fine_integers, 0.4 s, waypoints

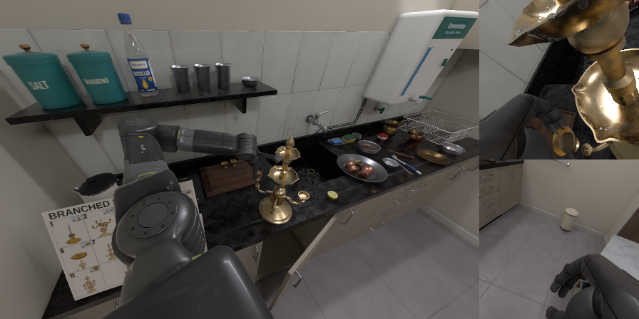R 96 -732 221, 9 32 -94, 96 -27 0, 19, tips 15 30 124, 23 64 125, 7 64 125, -10 40 66, -22 39 59. L 378 461 190, 0 0 -100, -85 -53 0, 34, tips 15 -21 125, 24 -71 125, 6 -70 126, -10 -43 56, -22 -41 51. Base. Head 57 38. Camera 35 72 666, 43 66 -62, 84 -54 0
9632,-73214,22124,-23239,-17559,-3987,1927,1507,2982,12378,2317,6408,12523,652,6409,12546,-1014,4034,6580,-2177,3939,5940,37778,46122,19012,27493,-15174,-9,3393,1523,-2145,12460,2354,-7063,12500,633,-7015,12568,-1031,-4289,5628,-2216,-4143,5109,0,0,0,9983,6631

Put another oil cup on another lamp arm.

9618,-73223,22120,-23245,-17559,-3983,1929,1520,2975,12381,2321,6326,12526,633,6397,12468,-1023,4027,6543,-2159,3869,5870,37718,45783,18586,27507,-15179,-136,1949,1595,-3032,12327,2323,-6709,12436,631,-6542,12445,-1037,-4284,5638,-2151,-4159,5184,0,-1,-1,9979,6631
